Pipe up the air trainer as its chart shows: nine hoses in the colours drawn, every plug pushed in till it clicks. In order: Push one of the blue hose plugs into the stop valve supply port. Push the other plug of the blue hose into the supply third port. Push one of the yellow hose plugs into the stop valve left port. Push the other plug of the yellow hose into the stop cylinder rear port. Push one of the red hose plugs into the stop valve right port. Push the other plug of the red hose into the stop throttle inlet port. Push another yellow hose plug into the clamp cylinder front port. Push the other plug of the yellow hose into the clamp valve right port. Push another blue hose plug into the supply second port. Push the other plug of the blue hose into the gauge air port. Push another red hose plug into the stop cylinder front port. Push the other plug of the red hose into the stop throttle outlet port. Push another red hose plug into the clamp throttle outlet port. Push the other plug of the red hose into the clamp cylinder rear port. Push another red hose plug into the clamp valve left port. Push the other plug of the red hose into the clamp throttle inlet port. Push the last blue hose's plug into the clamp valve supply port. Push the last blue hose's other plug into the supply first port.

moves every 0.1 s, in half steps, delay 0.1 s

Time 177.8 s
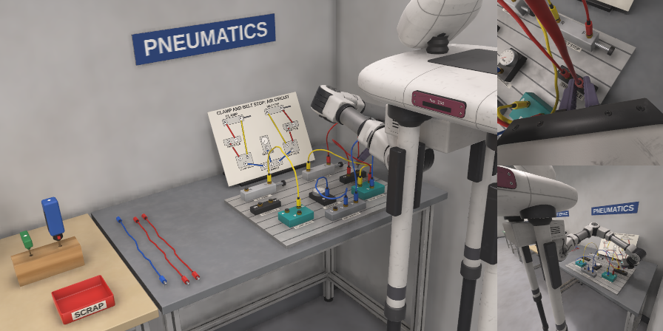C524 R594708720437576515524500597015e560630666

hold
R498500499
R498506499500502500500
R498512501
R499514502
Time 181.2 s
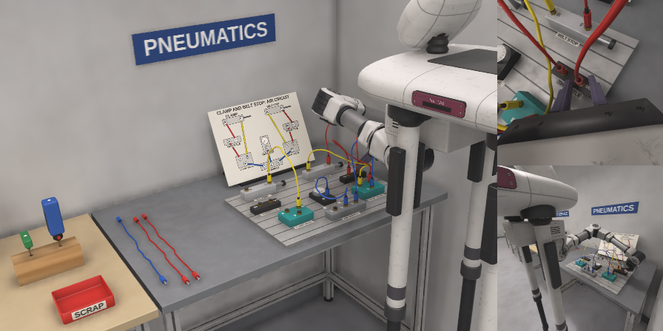C524 R596711720438577516525500597032e561632667

R521444485494510482500
R517424482490516468500
R506406477483524454500e420468427
R495394472477530446500e407484413
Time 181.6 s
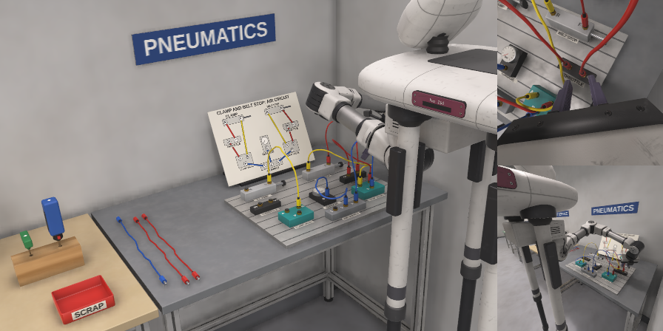C524 R600696716457589516536500593032e551625658

R482392466473532445500e412500412
R475396462473530447500e429512423
R474412464476524458500e449518443
R476432467481518470500e469512463
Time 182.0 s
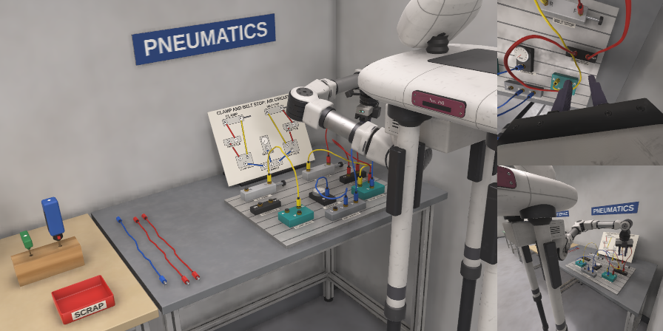C524 R596676709492599506554499584032e538625644

R482456474486512482500
R487474480492506492500
R493490488
hold
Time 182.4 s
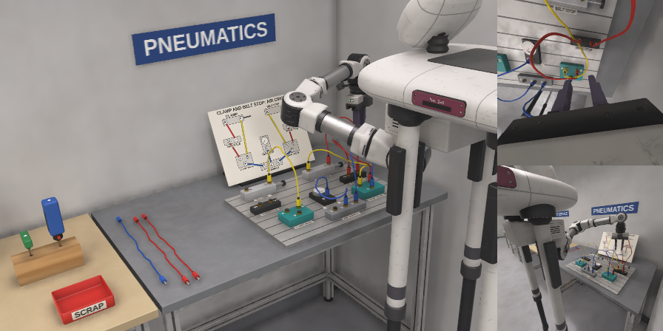C524 R593667704503600498560500580032e533626638

hold
hold
B500501500
B500504500
B500508500
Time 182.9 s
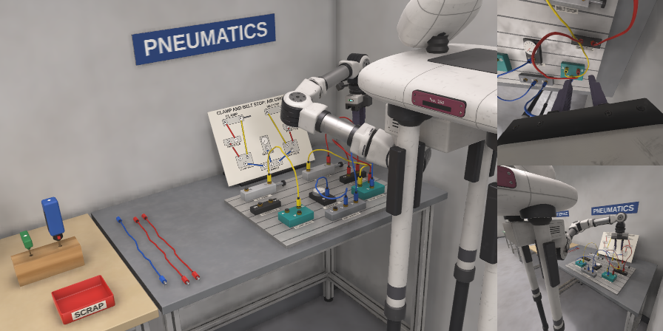C524 R592668704503600498560500580032e533626638

B500513500
B500517500
B501521500
B501525500
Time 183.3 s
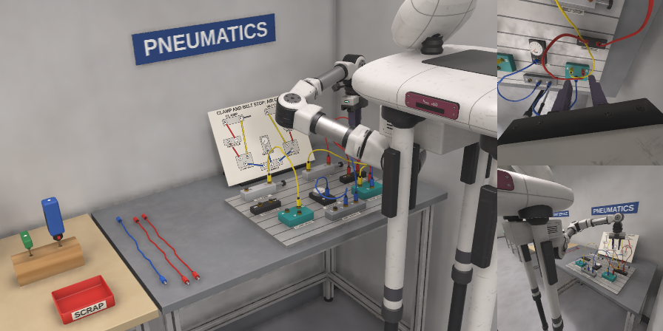C524 R587668701503600498560500580032e529626635

B501528500
B500531500
B500534500
B501537500
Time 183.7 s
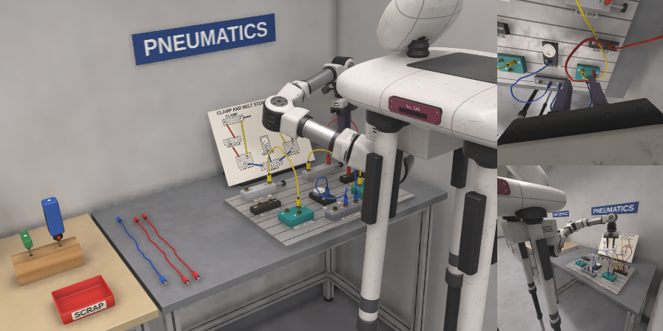C524 R575668693503600498560500580032e516626627

B501540500
B501542500
B501543500
R500498500 B501544500
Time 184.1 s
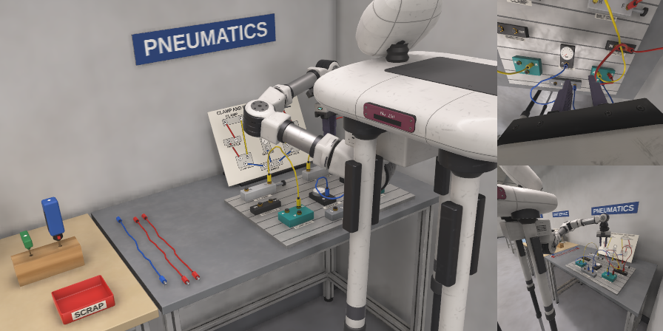C524 R560667684503600498560500580032e501626618

B500545499
B500545499
B501545500
B501544500
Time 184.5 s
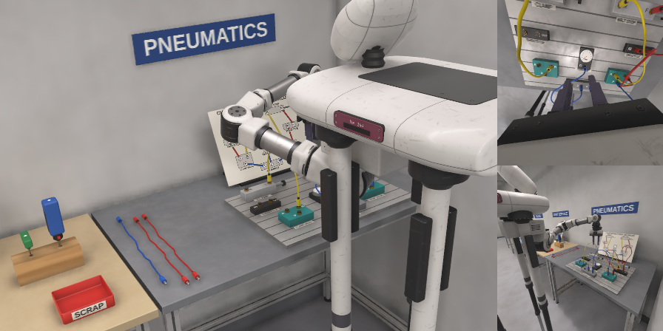C524 R546667675503600498560500580032e489626610

B501543500
B501542500
B501540500
B501538500
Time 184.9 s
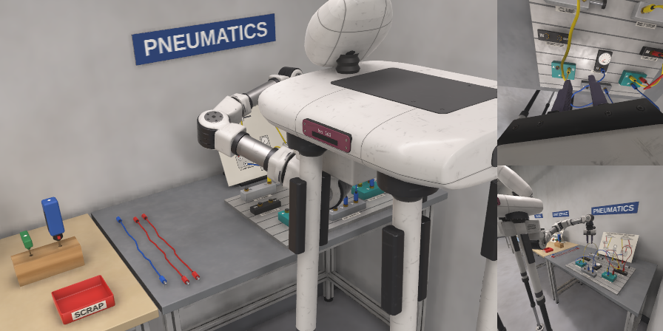C524 R529667665503600498560500580032e469626599

B500535500
B500533500
B500529500
B501526500
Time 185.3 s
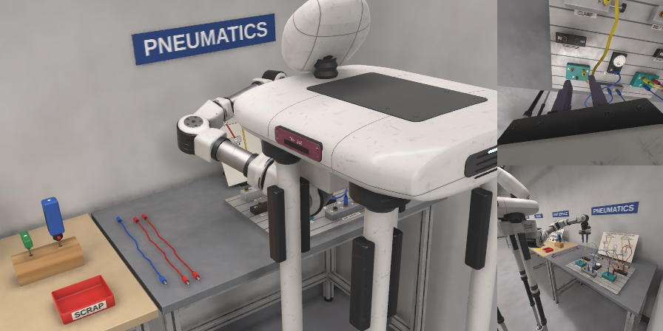C524 R517667657503600498560500580032e457626591

B501522500
B501518500
B500514500
B500510500
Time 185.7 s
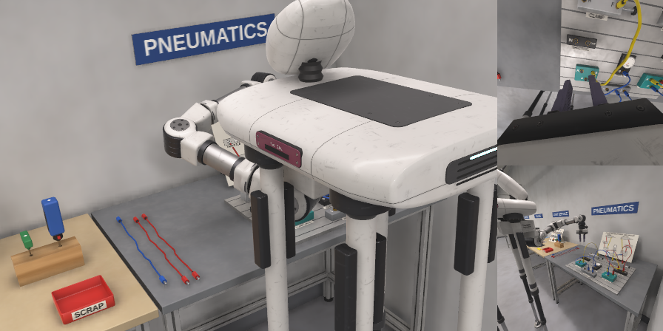C524 R510667653503600498560500580032e450626587

B500506500
hold
hold
hold
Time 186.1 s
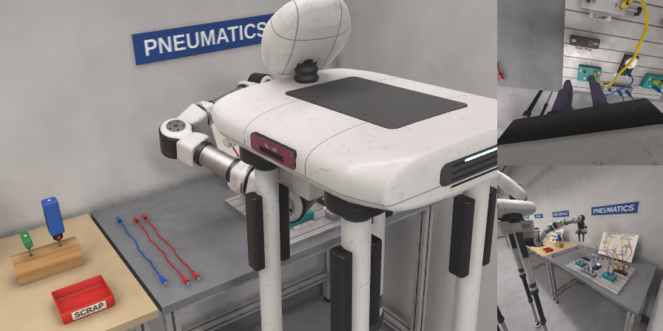C524 R509667652503600498560500580032e449626586

hold
hold
R497496497
R492490490499502498500
R484486475497502495500
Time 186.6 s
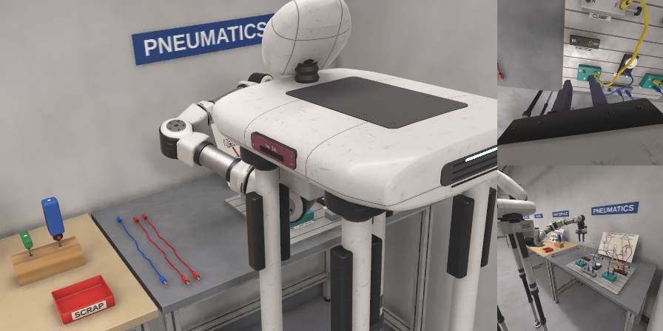C524 R508667652503600498560500580032e449626585

R472488457493504494500
R457488437492506492500e467498436
R445490419489508487500e462490409
R434492404488510484500e459502396
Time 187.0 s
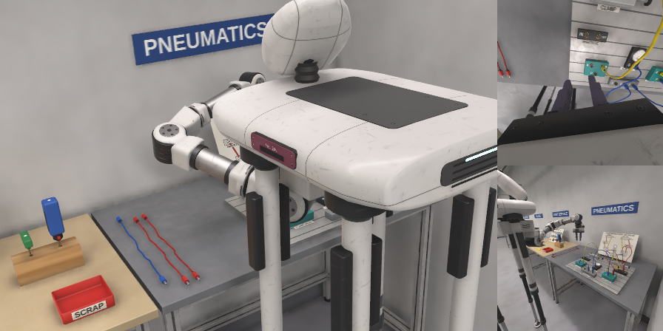C524 R501664641509599493563500578032e442626572

R429496394486512484500e465498383
R426500389484512483500e475492375
R426502389482512483500e487488379
R426502389482512483500e495492385
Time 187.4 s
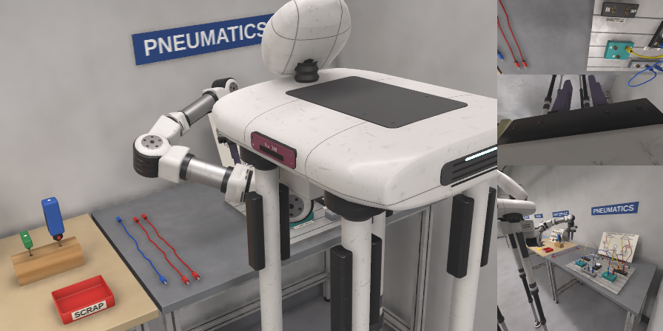C524 R488664622518597484568500573032e437626553

R427506394481512485500e502490391
R432520399481512485500e509490405
R439538409481512487500e513490421
R447560420481512487500e514490440
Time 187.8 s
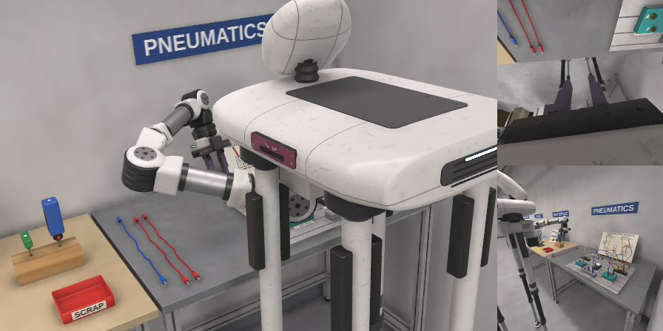C524 R474666599527591470574499567032e437624529

R452580429481512487500e507504458
R458598439483512487500e501508480
R462610447483512487500e493528494
R467614452482512489500e491524510
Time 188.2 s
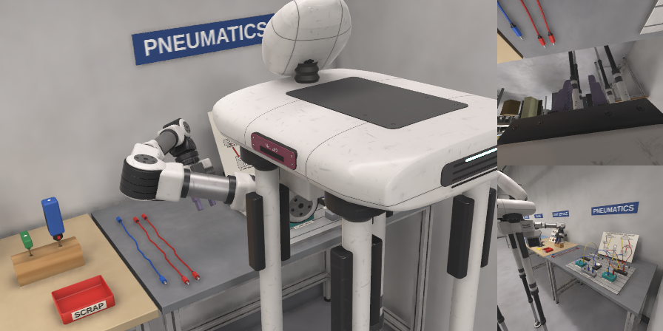C524 R462685582534582454580499559032e438626520

R471612455482510489500e489528518
R473600462486510492500e487536517
R477590469489508495500
R485572479493506496500
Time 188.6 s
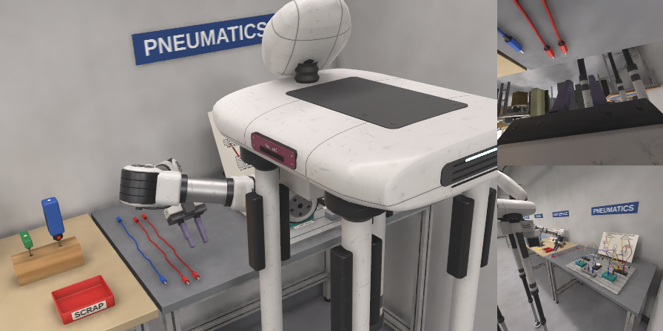C524 R456707573537573442585500553032e436635523

R491552485
R496532493498502499500
R499518498
R499508502
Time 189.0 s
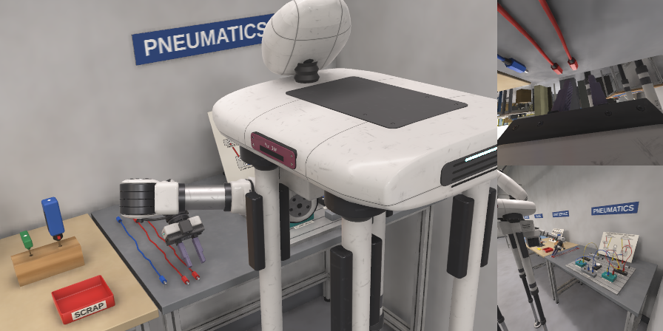C524 R455717571537570439586500552032e435640524

hold
hold
hold
hold
R493506513
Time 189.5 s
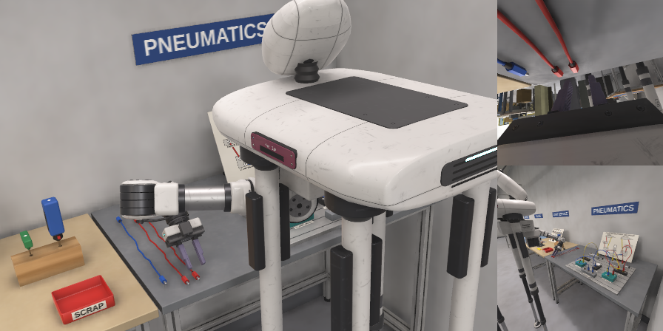C524 R455718571537570439586500552032e435640524

R483514525
R480520530500502500500
R481522526
R490524516501502502500
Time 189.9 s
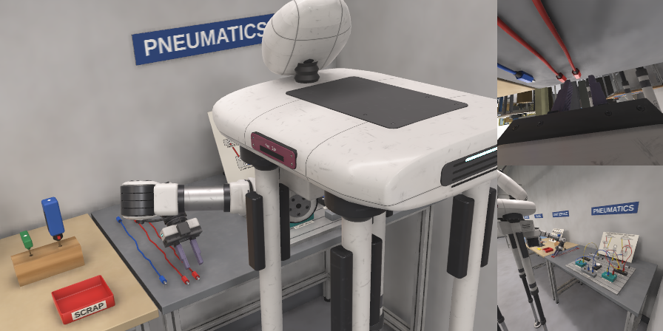C524 R451721576536570439586500551032e433644530

R495524505
R489516495
R480506489500500500500
R486500490
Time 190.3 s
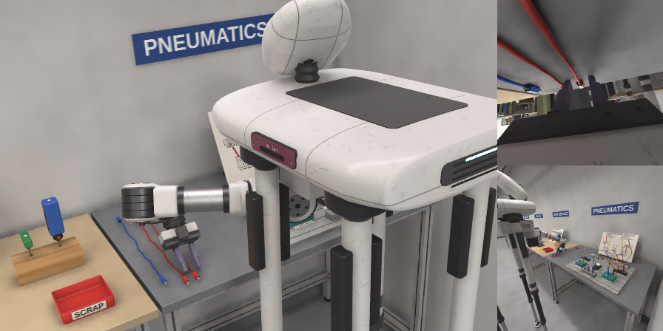C524 R449725576535571439586500550032e433645530

hold
R512496501
R521496499
R524496488
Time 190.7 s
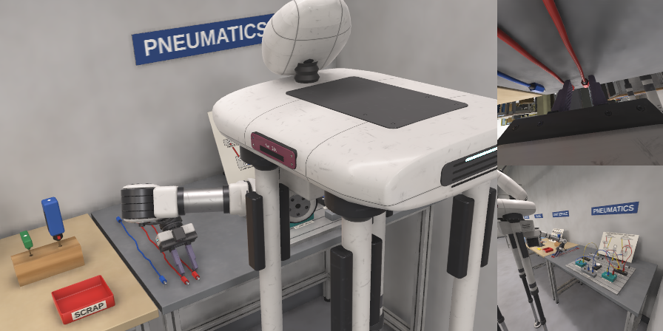C524 R449725576536571439586500550032e433645530

R519498476
R515498475
R511500480
R507502489
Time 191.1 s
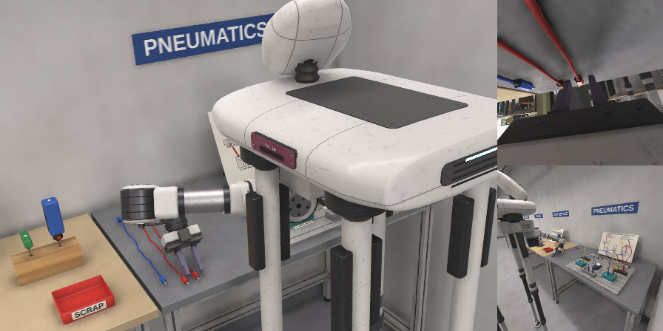C524 R453724572535571439586500550032e434644526

R501504496
R500506500
R500508500
hold
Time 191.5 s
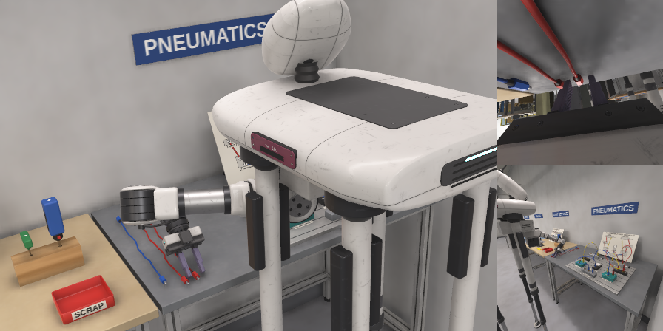C524 R454725570535571439586500550032e434645525

R500502500
hold
hold
R500502500500500500469
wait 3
